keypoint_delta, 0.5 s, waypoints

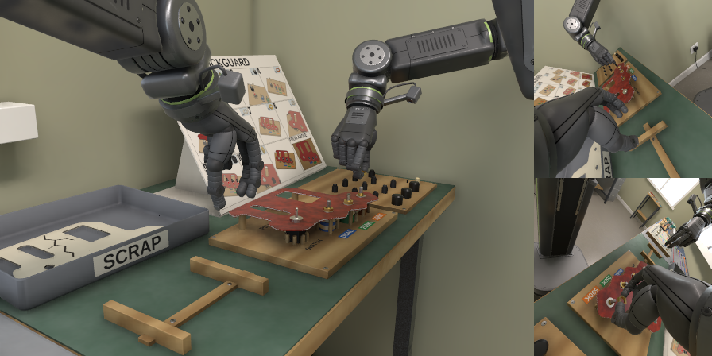R 159 211 779, 3 100 4, -43 5 -90, 4, tips 15 26 90, 15 48 92, 6 38 53, -8 35 47, -18 35 43. L -38 164 532, 0 100 0, -52 0 -85, 40, tips 13 -13 104, 20 -66 105, 6 -65 105, -8 -34 56, -18 -33 50. Base. Camera 273, 0 26 96, 100 -1 0

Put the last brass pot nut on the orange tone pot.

R504514505482503472502497476t500505498i501496497m500500500r500500500l500500500 L498500500504501504500500495t500500500i500501500m500499500r499500499l500500500 B500500500
